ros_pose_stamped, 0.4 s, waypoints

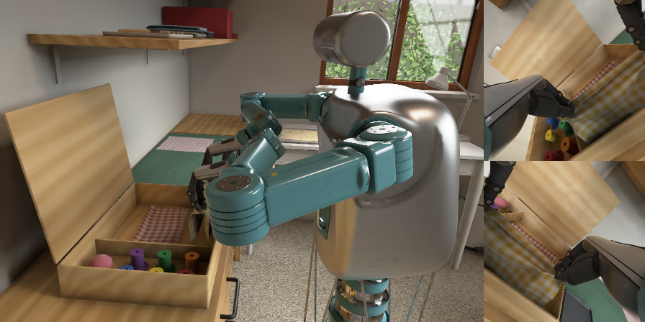R 455 -92 137, 26 0 -97, 97 0 26, 0, tips 15 38 125, 24 49 125, 5 49 125. L 455 98 137, 26 0 -97, -97 -1 -26, 0, tips 16 -41 126, 24 -46 124, 8 -50 126. Base. Camera 315 900 532, 5 -94 -32, -100 -7 4
right_pose: {position: {x: 0.4552, y: -0.0916, z: 0.1370}, orientation: {x: 0.700, y: 0.702, z: 0.092, w: 0.094}}
right_gripper: {position: 0.0000}
right_thumb: {thumb_x: 0.0152, thumb_y: 0.0385, thumb_z: 0.1249}
right_index: {index_x: 0.0239, index_y: 0.0494, index_z: 0.1255}
right_middle: {middle_x: 0.0049, middle_y: 0.0485, middle_z: 0.1246}
left_pose: {position: {x: 0.4551, y: 0.0981, z: 0.1374}, orientation: {x: -0.704, y: 0.699, z: -0.090, w: 0.092}}
left_gripper: {position: 0.0000}
left_thumb: {thumb_x: 0.0159, thumb_y: -0.0406, thumb_z: 0.1261}
left_index: {index_x: 0.0237, index_y: -0.0460, index_z: 0.1243}
left_middle: {middle_x: 0.0079, middle_y: -0.0500, middle_z: 0.1260}
base: {forward: 0.0000, left: 0.0000, turn_left: 0.000}

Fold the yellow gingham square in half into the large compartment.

right_pose: {position: {x: 0.4804, y: -0.0917, z: 0.1072}, orientation: {x: 0.700, y: 0.702, z: 0.092, w: 0.094}}
right_thumb: {thumb_x: 0.0169, thumb_y: 0.0580, thumb_z: 0.1177}
right_index: {index_x: 0.0207, index_y: 0.0391, index_z: 0.1219}
right_middle: {middle_x: 0.0056, middle_y: 0.0430, middle_z: 0.1218}
left_pose: {position: {x: 0.4800, y: 0.0983, z: 0.1070}, orientation: {x: -0.704, y: 0.699, z: -0.090, w: 0.092}}
left_thumb: {thumb_x: 0.0166, thumb_y: -0.0631, thumb_z: 0.1176}
left_index: {index_x: 0.0210, index_y: -0.0393, index_z: 0.1217}
left_middle: {middle_x: 0.0054, middle_y: -0.0398, middle_z: 0.1207}
